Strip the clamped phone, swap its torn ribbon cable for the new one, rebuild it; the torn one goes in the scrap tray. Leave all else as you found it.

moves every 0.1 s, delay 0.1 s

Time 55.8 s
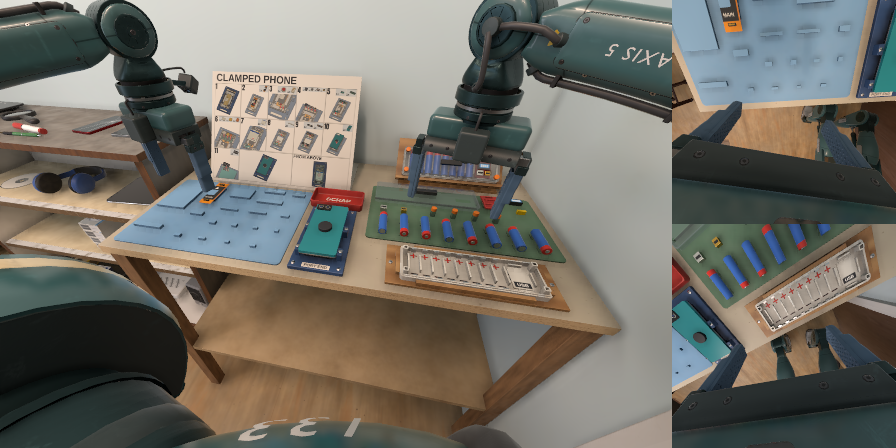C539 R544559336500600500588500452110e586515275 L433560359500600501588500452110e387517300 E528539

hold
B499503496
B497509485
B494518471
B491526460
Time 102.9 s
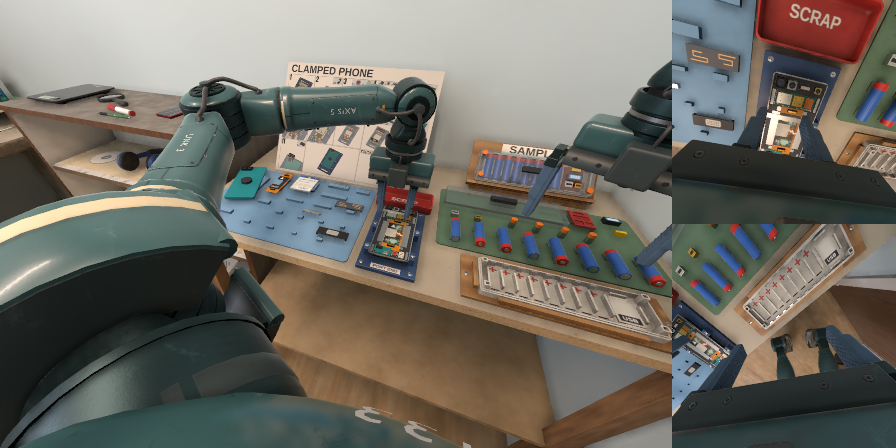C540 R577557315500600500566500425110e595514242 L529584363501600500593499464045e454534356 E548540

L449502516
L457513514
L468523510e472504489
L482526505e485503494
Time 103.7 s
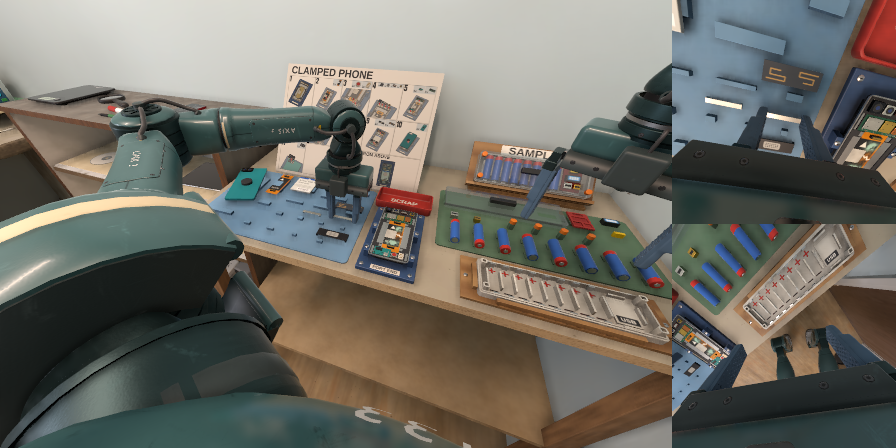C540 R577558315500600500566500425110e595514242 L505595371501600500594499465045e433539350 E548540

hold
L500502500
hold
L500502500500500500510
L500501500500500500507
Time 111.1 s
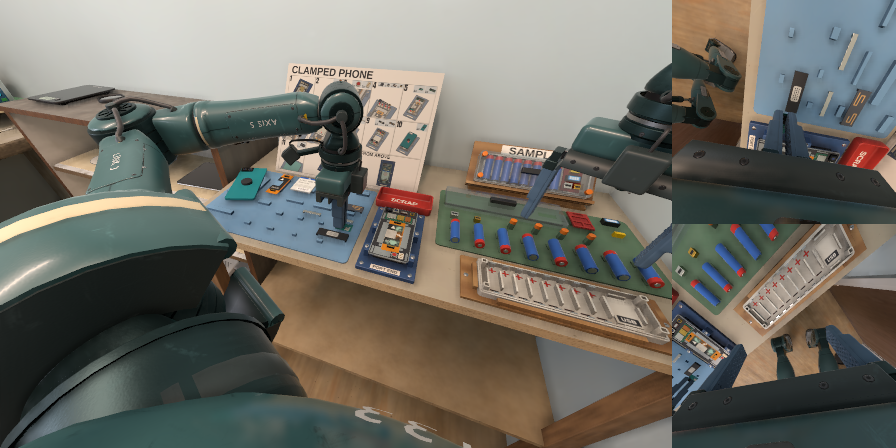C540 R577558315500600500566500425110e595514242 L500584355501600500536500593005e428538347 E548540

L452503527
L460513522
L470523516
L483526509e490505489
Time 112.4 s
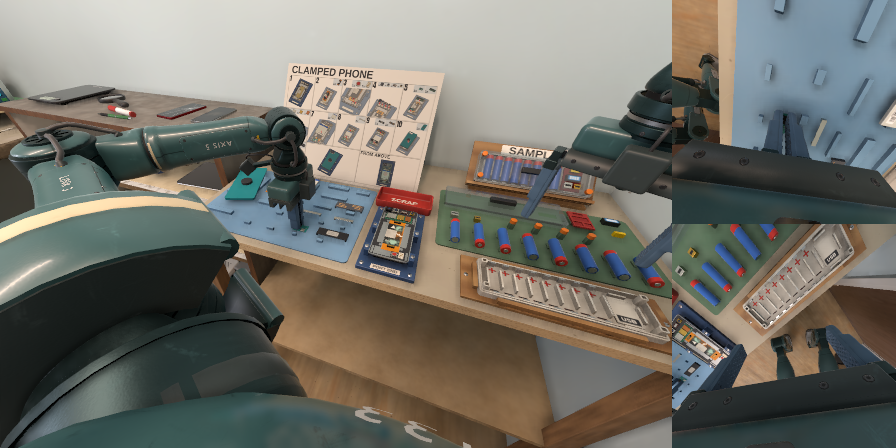C540 R577558315500600500566500425110e595514243 L479596367501600500535500594005e411543335 E548540

L500500500
hold
hold
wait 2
L501494500500500500503
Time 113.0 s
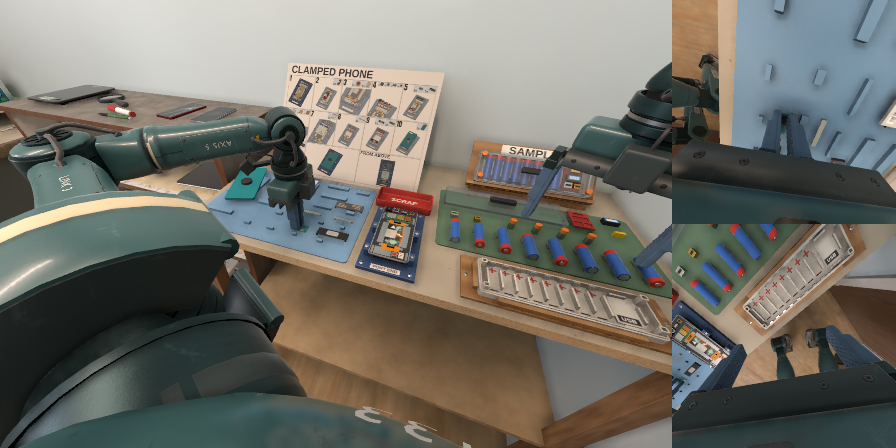C540 R577557315500600500566500425110e595514242 L479596367501600500535500594009e411543335 E548540

L502486500
L509477496
L518472492
L532476485
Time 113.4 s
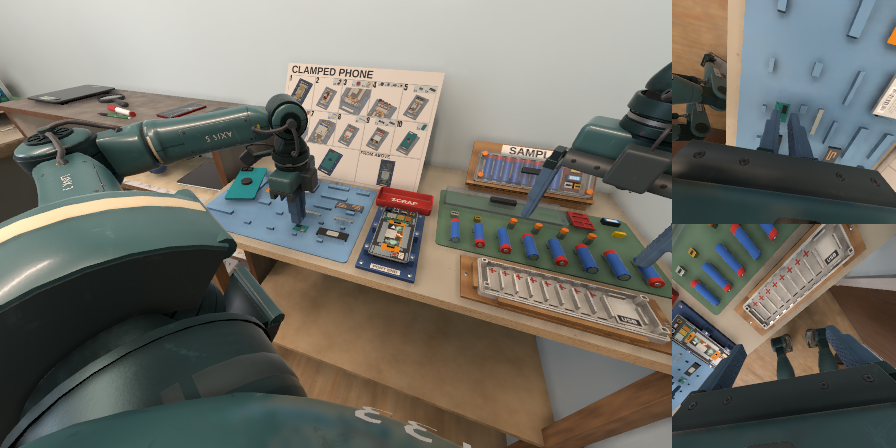C540 R577557315500600500566500425110e595514242 L481590366501600500535500594012e412543336 E548540

L544485479
L551494476
L552498476e543488526
L552500475e545487524
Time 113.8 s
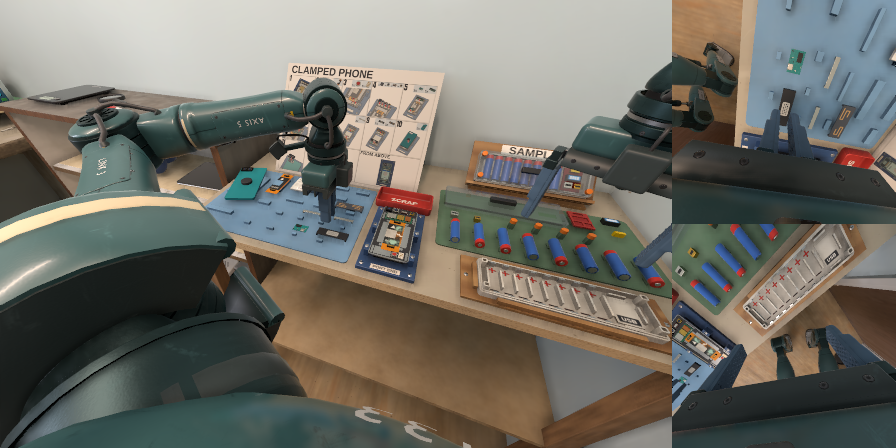C540 R577557315500600500566500425110e595514242 L499584357500600500535500594012e423539345 E548540

L552500475500501500500e547486521
L548502477e547489517
L541503481e541495513
L528506487e528499508
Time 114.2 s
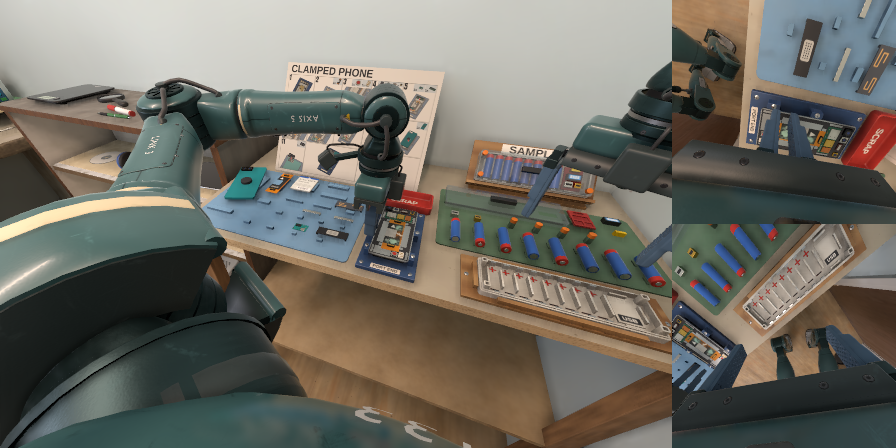C540 R577557315500600500566500425110e595514242 L519584347500600500536500593012e443534353 E548540

L516508492
L507506497
hold
hold
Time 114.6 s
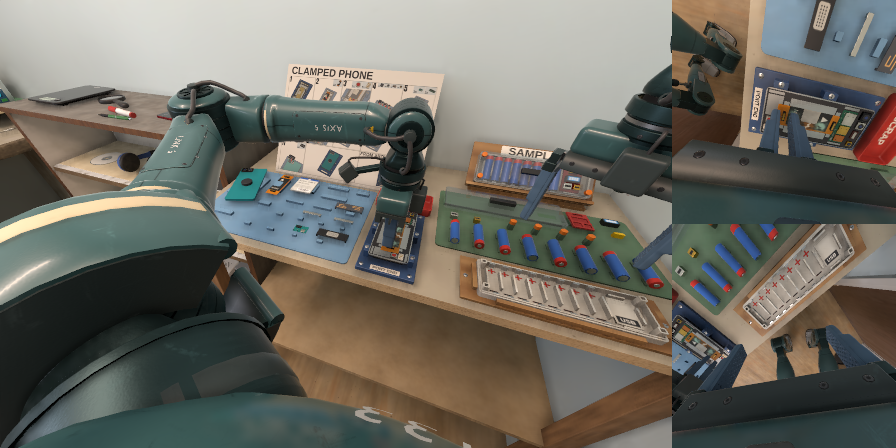C540 R577558315500600500566500425110e595514242 L526587344500600500536500593012e452535356 E548540

hold
L500505501
L500509501
L500510500
L500508500
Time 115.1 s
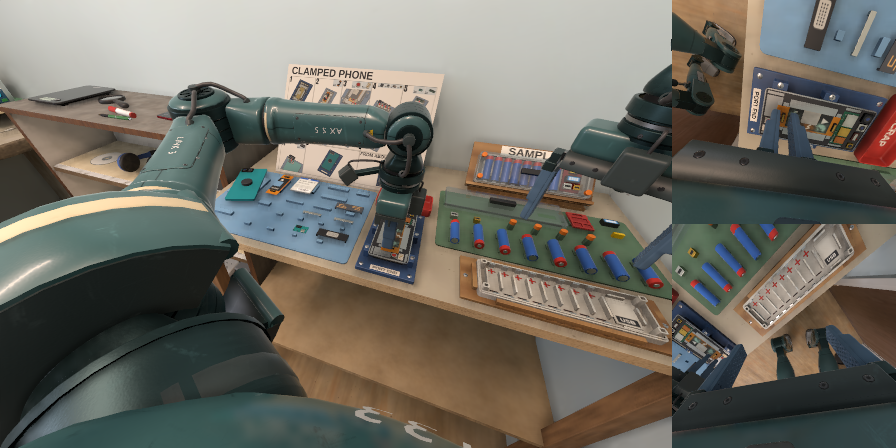C540 R577558315500600500566500425110e595514242 L526589344500600500536500593012e452535356 E548540

hold
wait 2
L500500500500500500488
hold
hold
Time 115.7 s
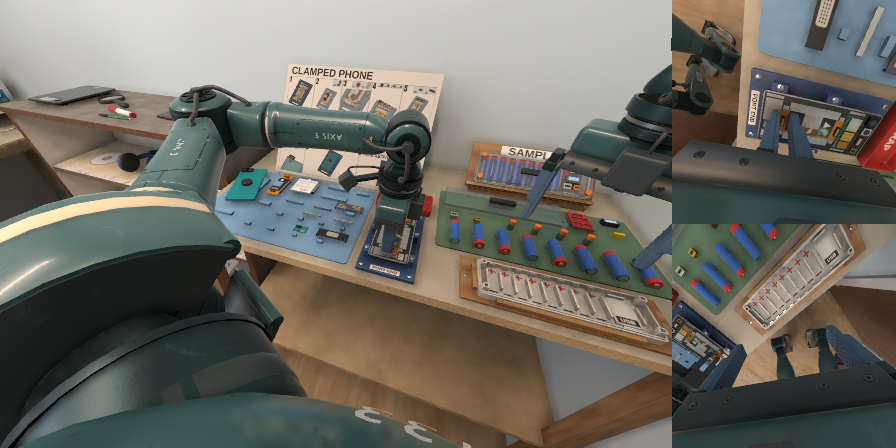C540 R577558315500600500566500425110e595514242 L526591344500600500536500593012e452536356 E548540

hold
hold
hold
hold
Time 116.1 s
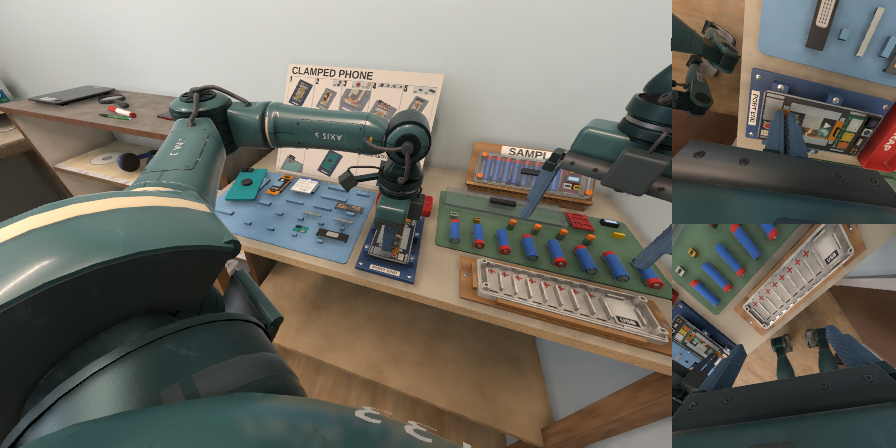C540 R577558315500600500566500425110e595514242 L526591344500600500536500593003e452536356 E548540

hold
L500499500499500501500
L501497500497500501500
L501496500496500501500
L500496500495500502500
L500494501493500503500
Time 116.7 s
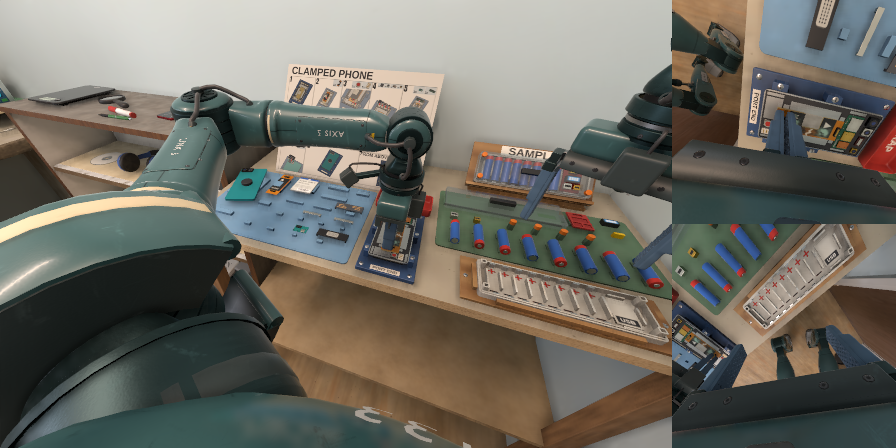C540 R577558315500600500566500425110e595514242 L526590344499600497536503593003e452536356 E548540

L501492501491500503500
L501492501490500504500
L500493501491500504500
L499495498494500502500
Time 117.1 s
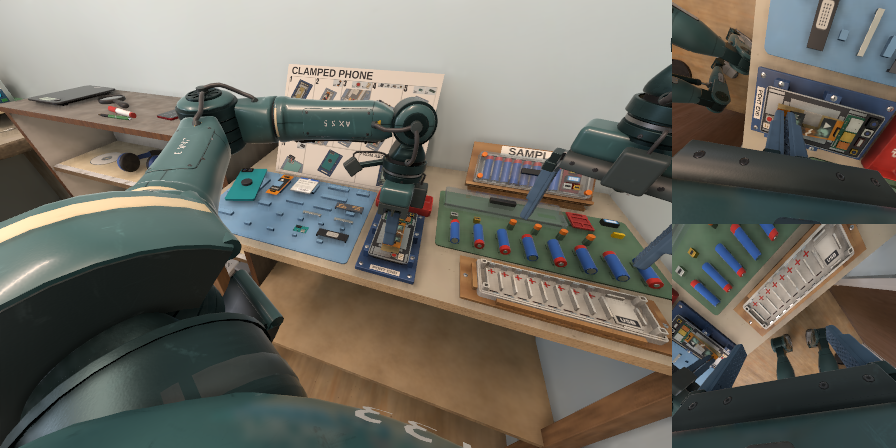C540 R577558315500600500566500425110e595514242 L526587345494599485535516592003e454536356 E548540

L498497496
L498496494
L498495495
L499494496502500500500
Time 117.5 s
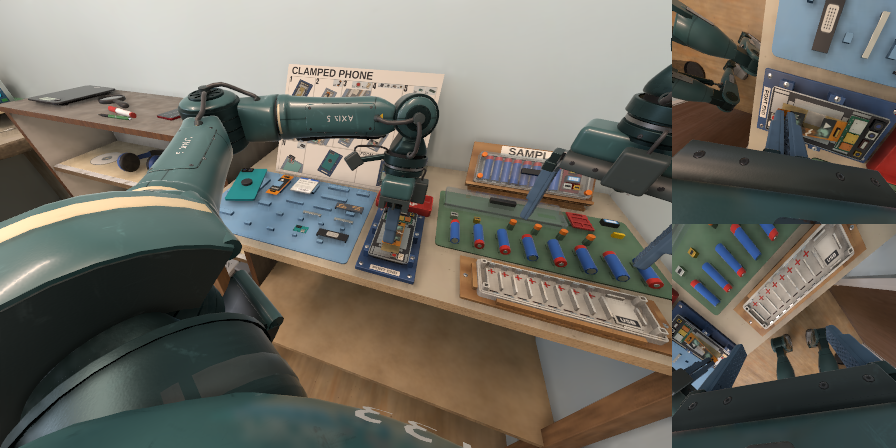C540 R577558315500600500566500425110e595514242 L525586343492598479535522591003e455536356 E548540

L499494499504500499500
L500494501509501497500
L501494504512504495500
L502494509512509494500
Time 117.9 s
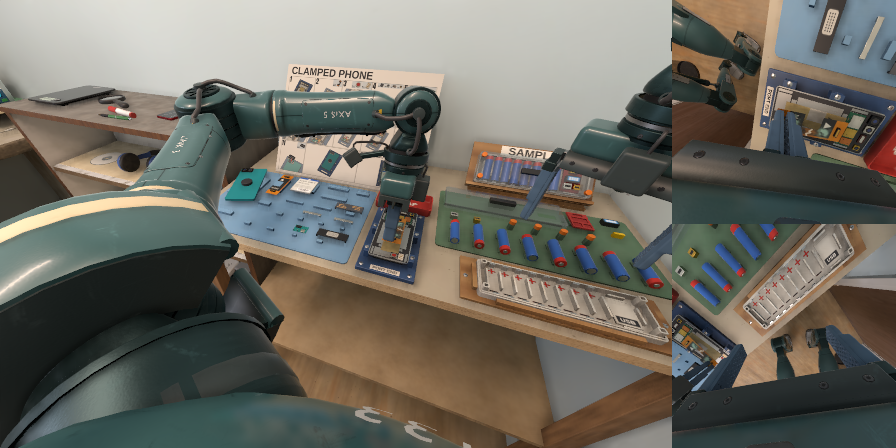C540 R577558315500600500566500425110e595514242 L525583343494599486536516592003e454534356 E548540

L503495515510513495500
L503498519506517497500
L504500521502519499500e502499500
L504501522500519500500e503498500
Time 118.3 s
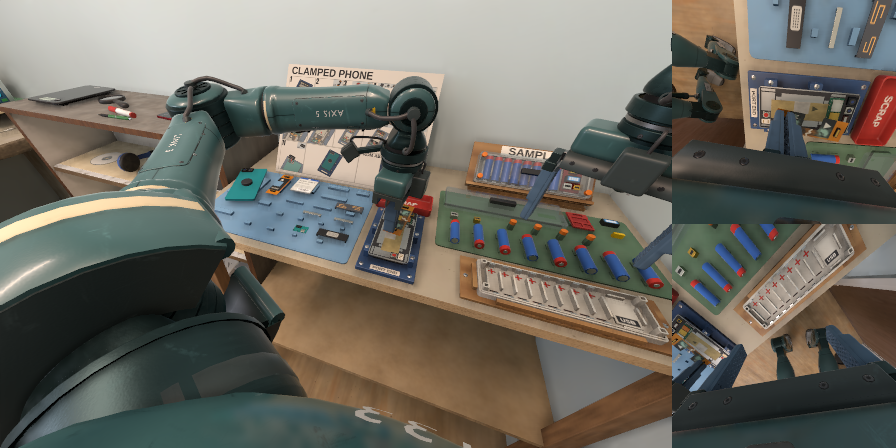C540 R577558315500600500566500425110e595514242 L526581347500600499549500587003e452534356 E548540

L504501522500519500500
L504501522500520500500
L504501522500520500500
L504500522500520500500
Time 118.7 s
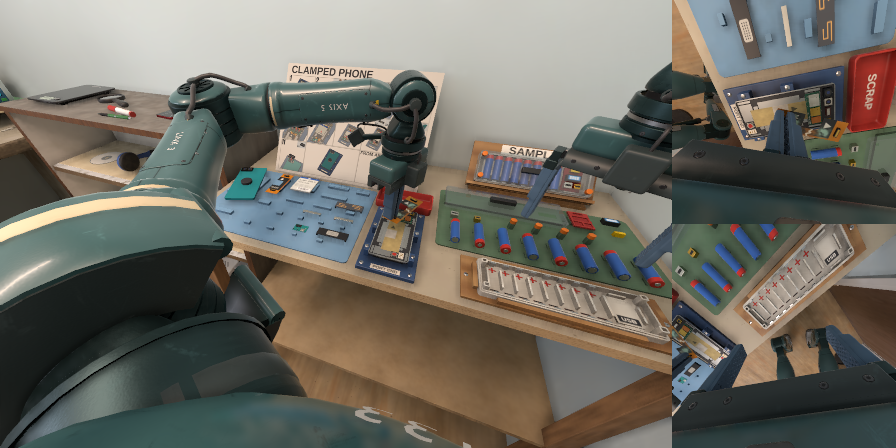C540 R577558315500600500566500425110e595514242 L528581357500600500573500568003e453533356 E548540

L504500522501520500500
L504501522501520500500
L504501522500520500500
L504501522500520500500
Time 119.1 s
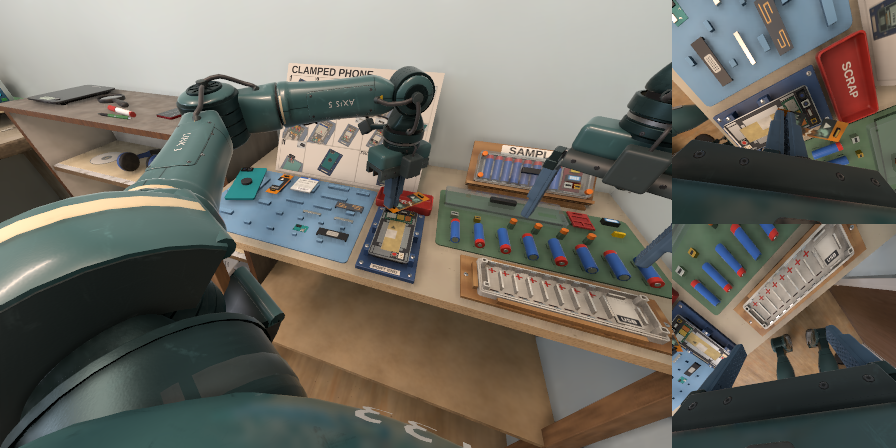C540 R577558315500600500566500425110e595514242 L529581365500600500588500548003e456534356 E548540

L504501522500520500500
L504501522501520499500
L504501522501519499500
L504500522500519500500
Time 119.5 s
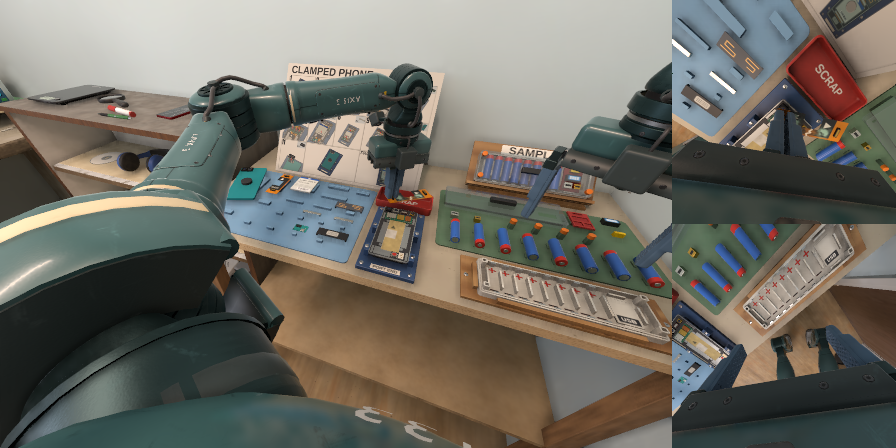C540 R577558315500600500566500425110e595514242 L532582375500600500599500517003e459534357 E548540

L505500522500520500500
L505501522500520500500
L504502522501520500500
L503506521501518500500e511499500
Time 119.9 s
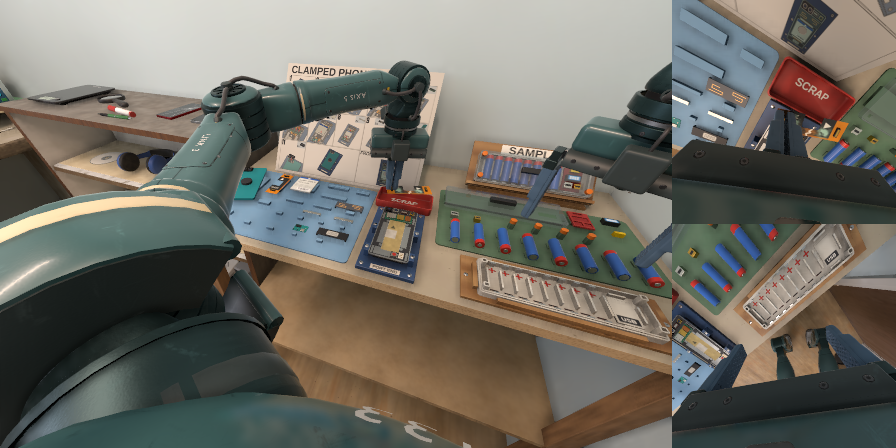C540 R577558315500600500566500425110e595514242 L533582384501600499599499489003e464534357 E548540

L503512518500516500500e511501500
L502520513500512500500
L502526507500508500500
L501525503
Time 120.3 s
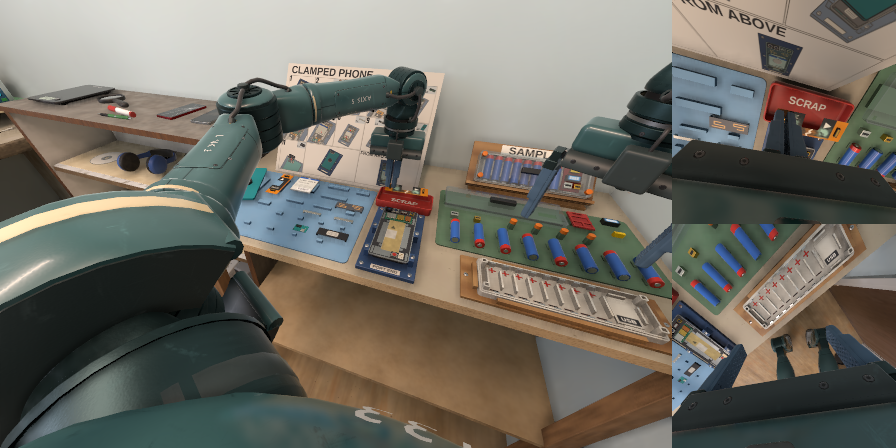C540 R577558315500600500566500425110e595514242 L535585391501600499595499469003e469535357 E548540

L500521501
L499515500
L499510500
L500505500
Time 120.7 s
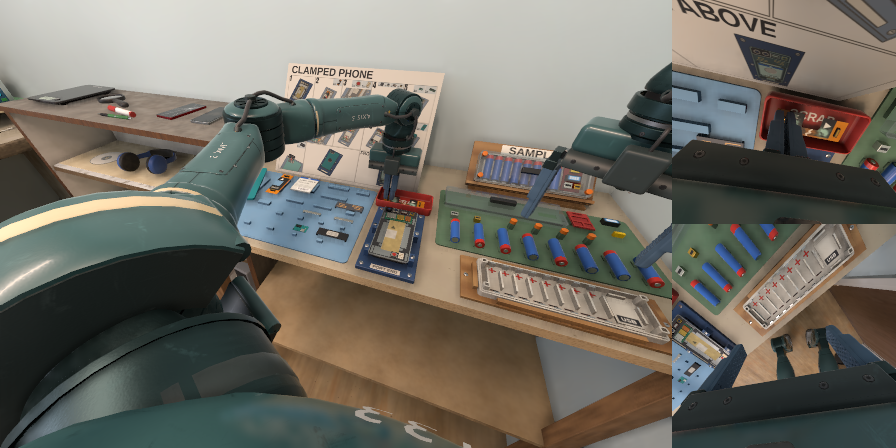C540 R577558315500600500566500425110e595514242 L535596393501600499593499464003e469539357 E548540

hold
hold
L500501500500500500510
L500500500500500500509
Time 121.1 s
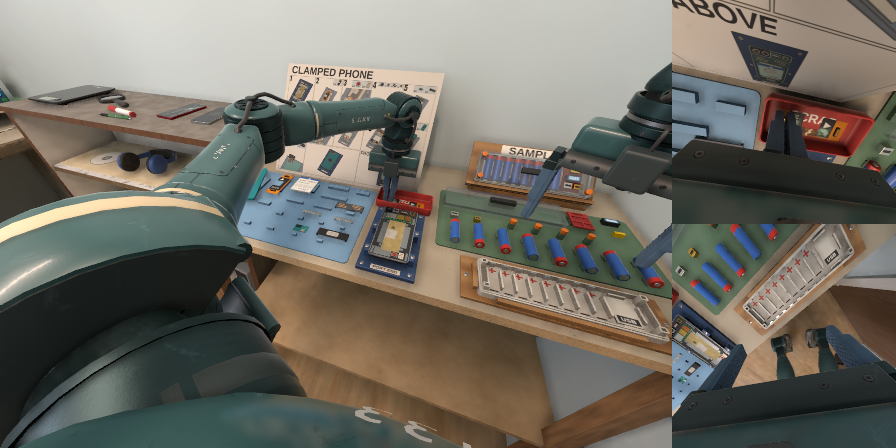C540 R577558315500600500566500425110e595514242 L535596393501600499593499464003e469539357 E548540

hold
hold
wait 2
L500494500500500500540
L500487499500500500540
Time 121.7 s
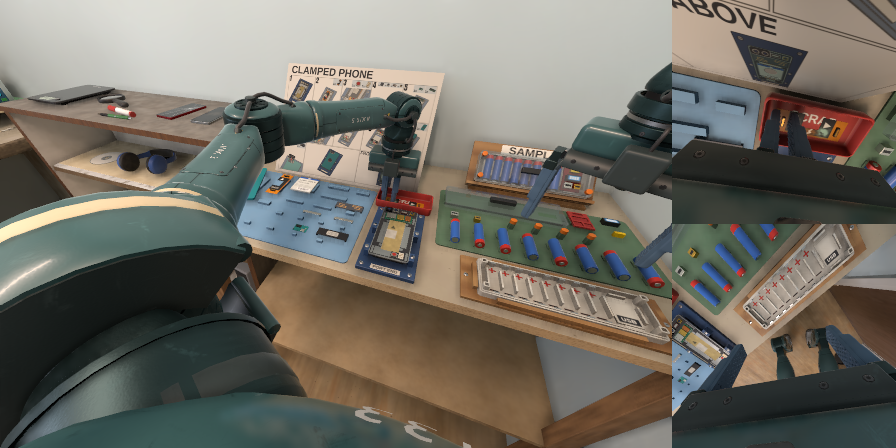C540 R577558315500600500566500425110e595514242 L535596393501600499593499464012e469539357 E548540

L501477493500500500540
L501471483500500500535
L501476467
L501485455
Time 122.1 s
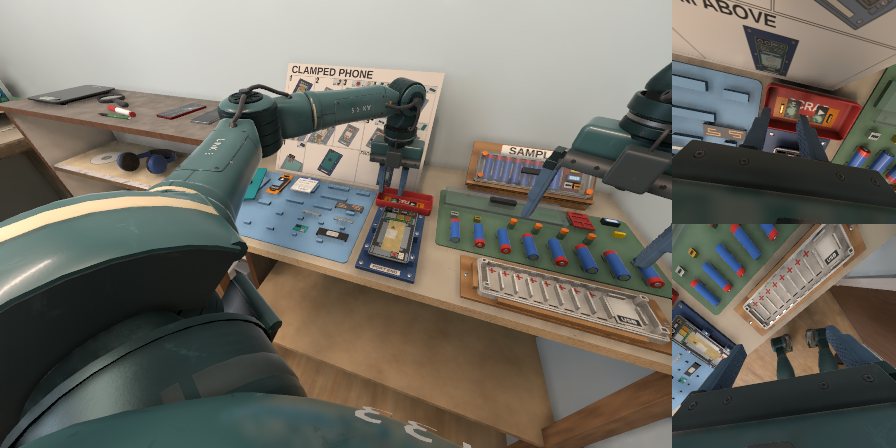C540 R577558315500600500566500425110e595514242 L535588389501600500593499464041e467536357 E548540

L501495451
L501501456
L500506468
L500507482
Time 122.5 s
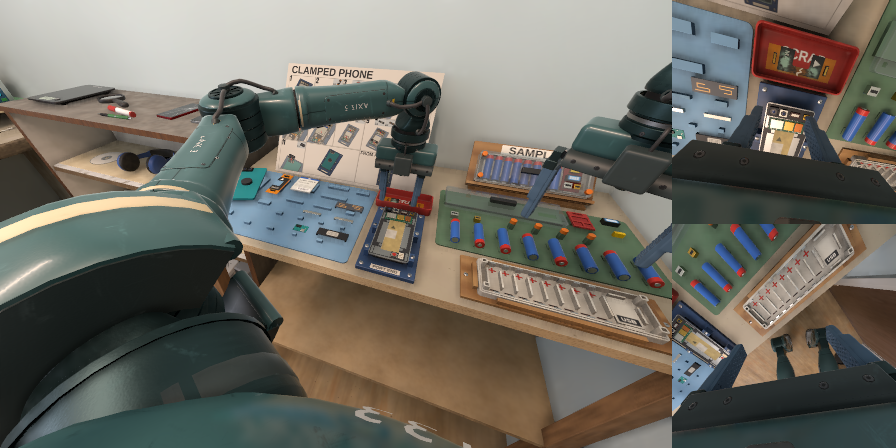C540 R577558315500600500566500425110e595514242 L535584371501600500593499464058e462535357 E548540

L500505492
hold
hold
hold
